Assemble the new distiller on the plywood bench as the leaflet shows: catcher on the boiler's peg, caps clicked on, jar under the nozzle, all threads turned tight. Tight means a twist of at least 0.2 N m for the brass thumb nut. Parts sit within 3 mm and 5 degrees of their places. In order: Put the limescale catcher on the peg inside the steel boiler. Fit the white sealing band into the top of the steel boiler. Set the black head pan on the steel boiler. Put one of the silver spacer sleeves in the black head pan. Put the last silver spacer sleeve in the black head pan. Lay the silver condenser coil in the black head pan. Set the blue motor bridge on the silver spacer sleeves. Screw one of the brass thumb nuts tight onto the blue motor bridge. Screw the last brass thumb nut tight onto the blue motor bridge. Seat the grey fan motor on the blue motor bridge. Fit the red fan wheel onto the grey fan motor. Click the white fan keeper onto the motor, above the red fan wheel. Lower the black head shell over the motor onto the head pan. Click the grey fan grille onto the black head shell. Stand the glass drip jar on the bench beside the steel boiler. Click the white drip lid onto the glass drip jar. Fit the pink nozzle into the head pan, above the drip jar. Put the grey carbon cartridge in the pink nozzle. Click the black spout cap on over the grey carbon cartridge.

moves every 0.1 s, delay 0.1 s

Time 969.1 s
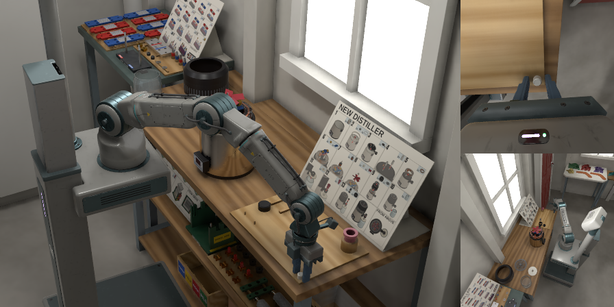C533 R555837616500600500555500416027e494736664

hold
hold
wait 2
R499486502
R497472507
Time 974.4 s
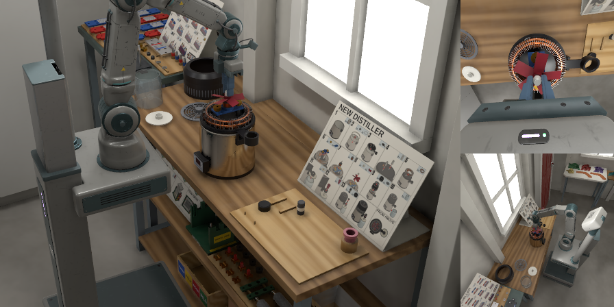C533 R501771758499600500552500414017e433671721

R500508500
hold
R500505500
R500502500
R500500500
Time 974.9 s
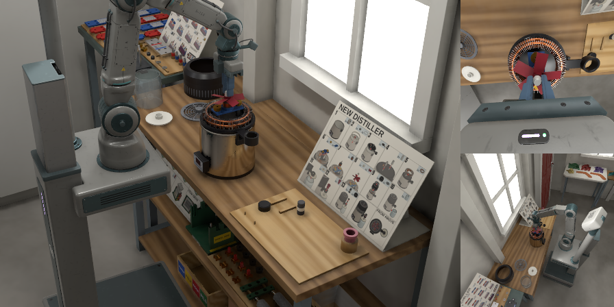C533 R501771758499600500552500414017e433671721

R500497500
R500496500
hold
R500499500
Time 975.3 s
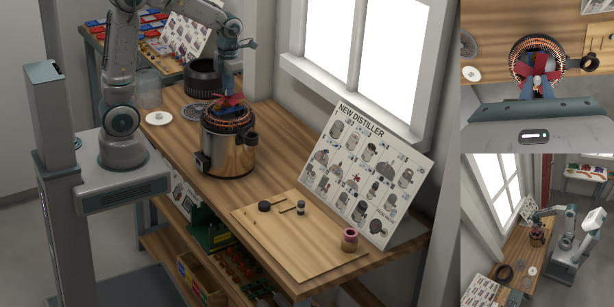C533 R501770758499600500552500414017e432671721

hold
hold
R500502500
R500504500
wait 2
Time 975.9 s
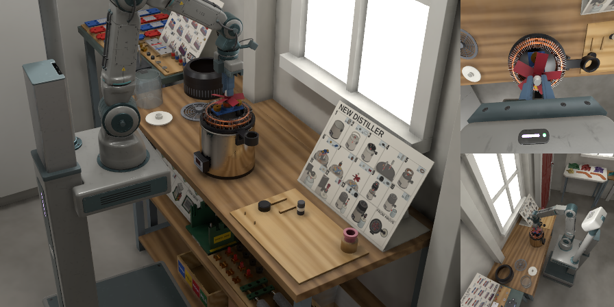C533 R501771758499600500552500414017e433671721

R500501500500500500510
hold
hold
hold
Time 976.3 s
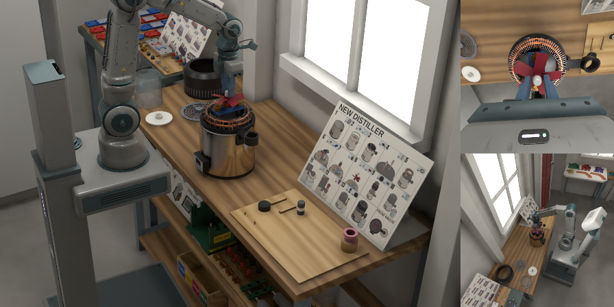C533 R501771758499600500552500414027e433671721

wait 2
R500487501500500500517
R499476505
R497475516
R496486530500501500500
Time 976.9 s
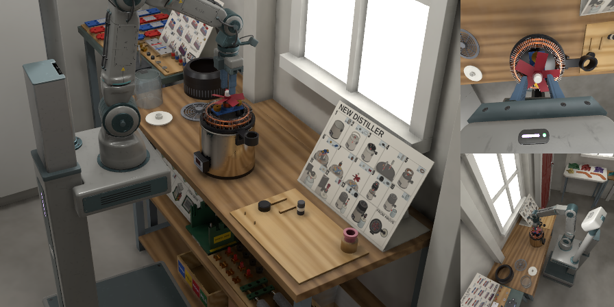C533 R501766759499600500552500414044e431671721

R495500545500502500500
R493511556500502500500
R492518561500502500500
R492521562500503500500
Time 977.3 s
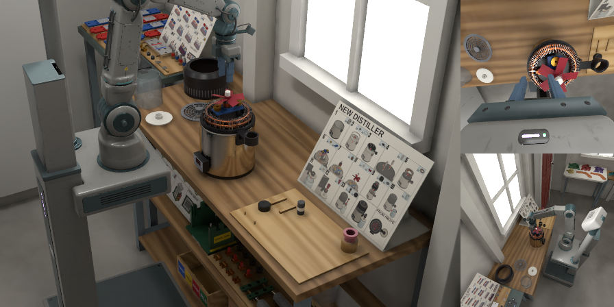C533 R498765776499600500550500413044e435672725

R492521562
R491521562501502499500
R491521562501503499500
R491521562
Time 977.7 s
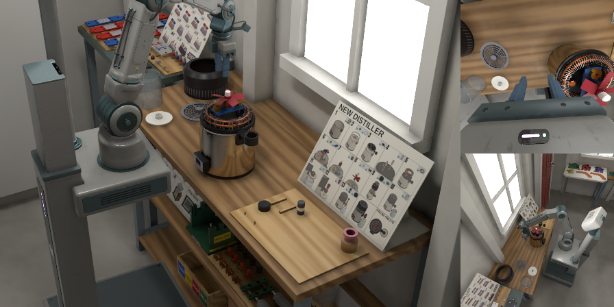C533 R494773801499600499547500412044e447677737

R492521562501502500500
R492521562501503500500
R492521562
R492521562501502499500
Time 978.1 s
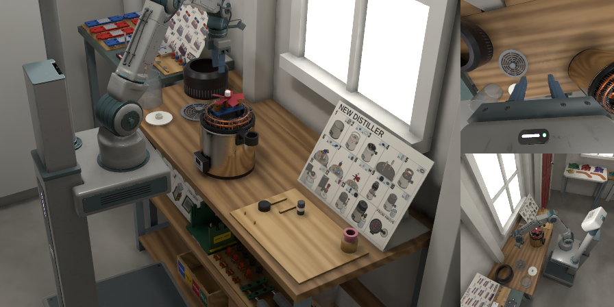C533 R490782826499600500543500410044e456686754

R492521562501502499500
R492521562500503499500e507541546
R492521562500503499500
R492521561501503499500
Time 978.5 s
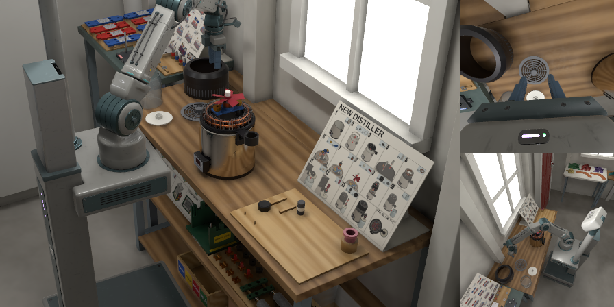C533 R485792855499600499539499408044e460706778

R492522558
R493524551501502500500
R496526534
R499524516
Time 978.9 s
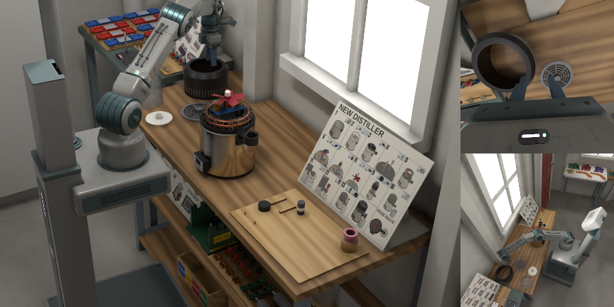C533 R482800875499600500537500407044e458724792

R501514504
hold
hold
hold
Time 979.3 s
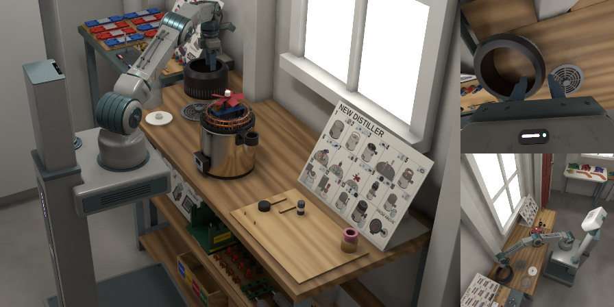C533 R481807879499600500536500407044e457731796

hold
hold
R503508496
R504516493
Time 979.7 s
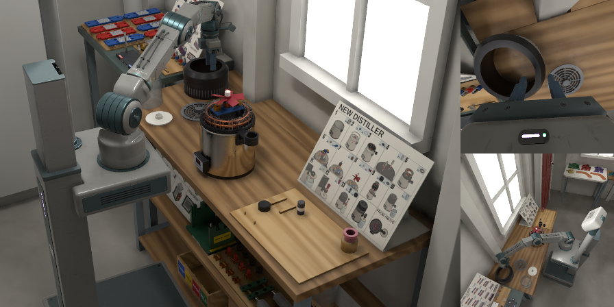C533 R481807879500600500536500407044e457731796

R504521494
R502520498
R501519499
R500516499
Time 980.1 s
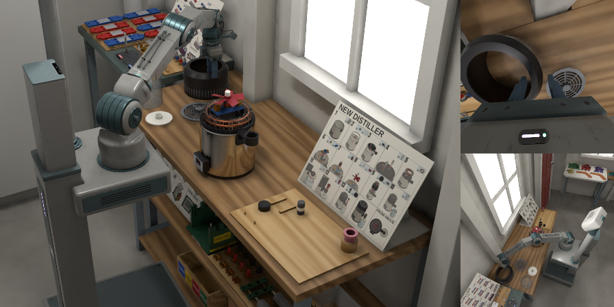C533 R483815877500600500536500407044e459732796

R500509500
hold
R500500500
hold
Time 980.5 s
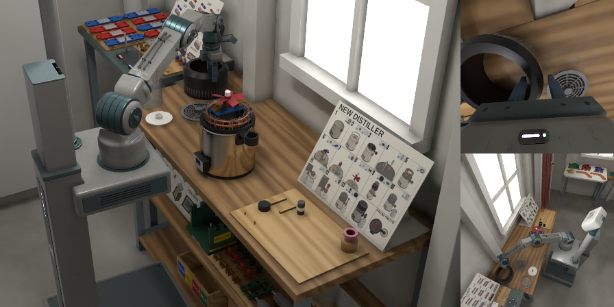C533 R483818877500600500536500407044e459734796

hold
R500499500500500500477
hold
hold
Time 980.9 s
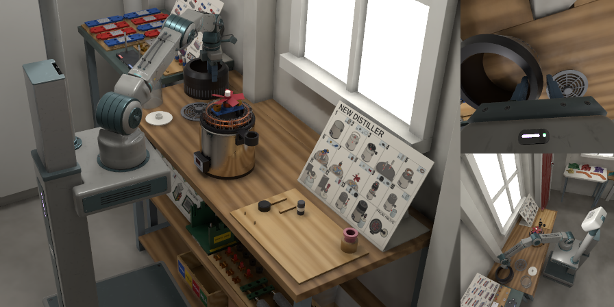C533 R483818877500600500536500407026e459734796

hold
hold
R500500500500500500493
hold
R500500500501500500504
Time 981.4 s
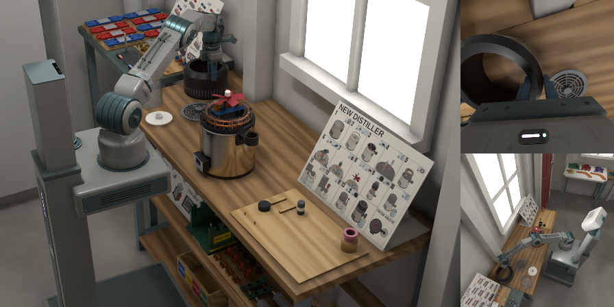C533 R483818877500600499536499407026e459734796

hold
hold
hold
R500487498
R501474493
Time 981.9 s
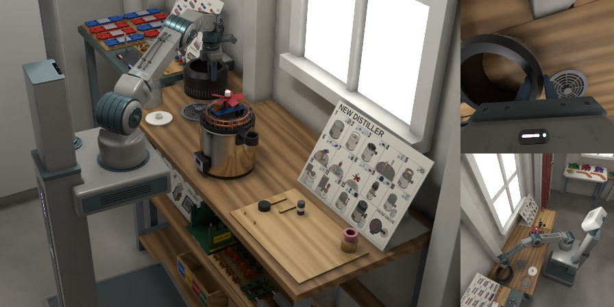C533 R483818877500600500536500407026e459734796

R504462477
R507459460
R510458449
R510460445
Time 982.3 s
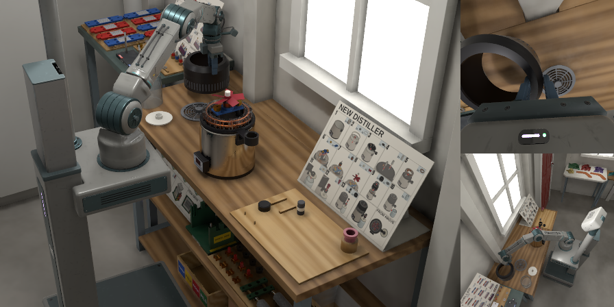C533 R485803866500600500536500407025e460713784

R509463444e502452453
R509463444
R510463444
R509463444
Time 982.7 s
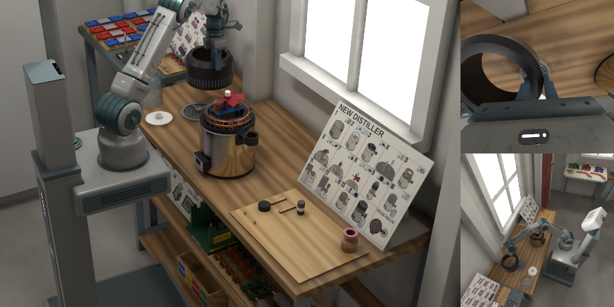C533 R489790846500600500536500407025e460698769

R509463444
R509463444
R510463444
R510463445
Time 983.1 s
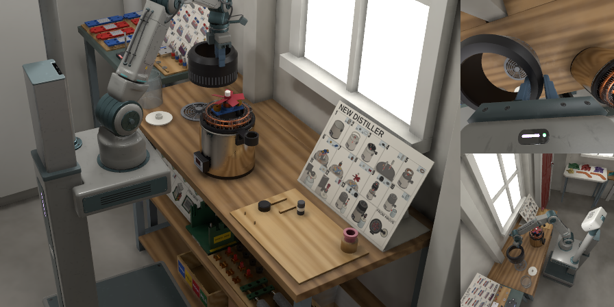C533 R493776824501600500537500407025e455684751

R509462445500501501500
R509461445
R509461445
R510462445
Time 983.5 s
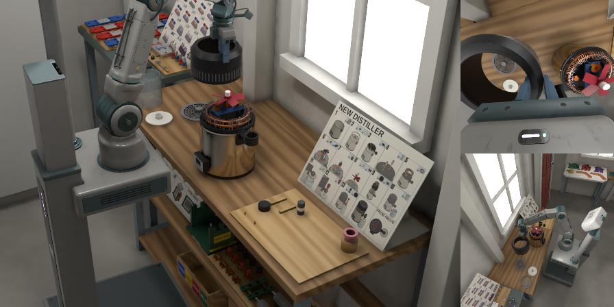C533 R497759799500600500536500407025e442674732

R510465443
R510468442
R510472439
R511477438
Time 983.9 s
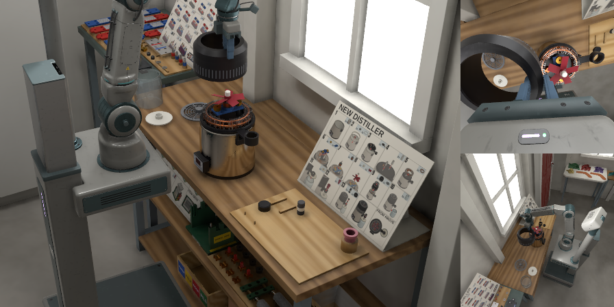C533 R501747779500600500536500407025e433672724

R511481437
R511483438
R509489445
R507498455
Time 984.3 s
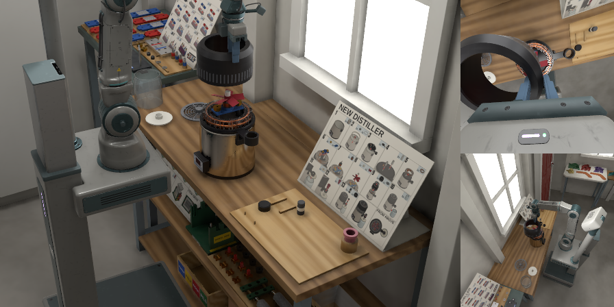C533 R507738750500600500536500407025e424670717

R505509472500500501500
R503516487
R501513497
hold
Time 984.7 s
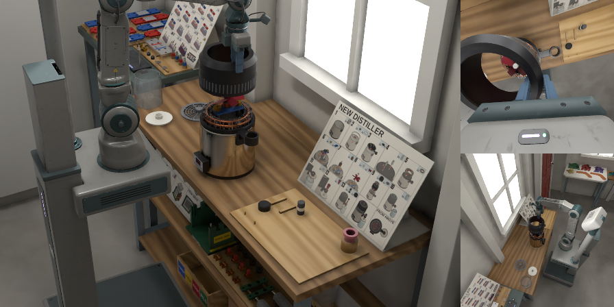C533 R509741740500600500536500407025e424670717

hold
R500499500
hold
hold
R500513499500500500500
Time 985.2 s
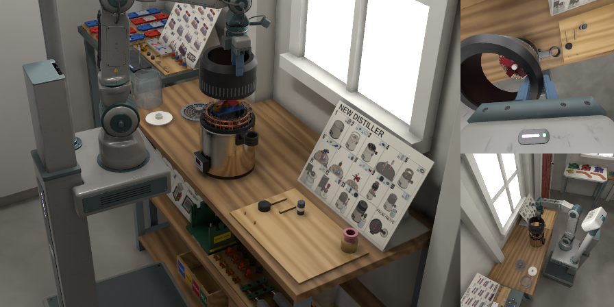C533 R509743740500600500536500407025e425670717

R500527499499500500500
R500538499
R499540500499500500500
R499540500
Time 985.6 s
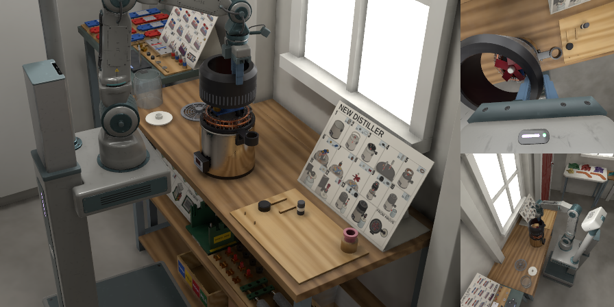C533 R509754740500600498536498407025e428671718

R499536500
R499527500
R499517500
R499511500
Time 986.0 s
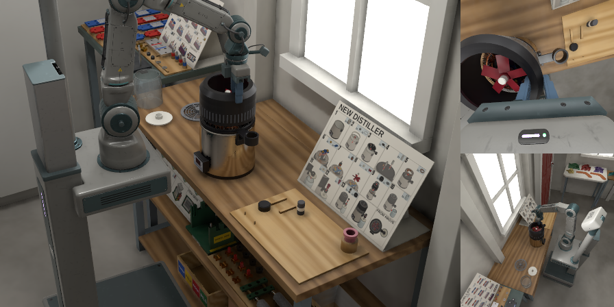C533 R509767740500600497536497407025e432671718

R500508500
hold
hold
hold
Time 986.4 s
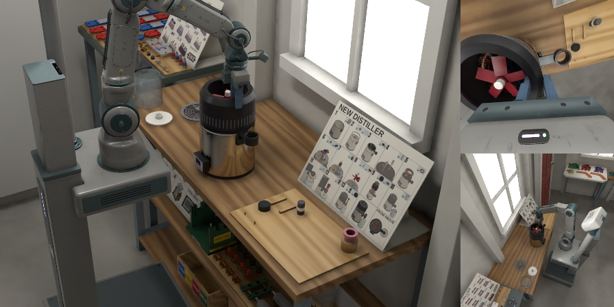C533 R508771740500600497536497407025e433671719

R500500500500500500511
hold
hold
hold
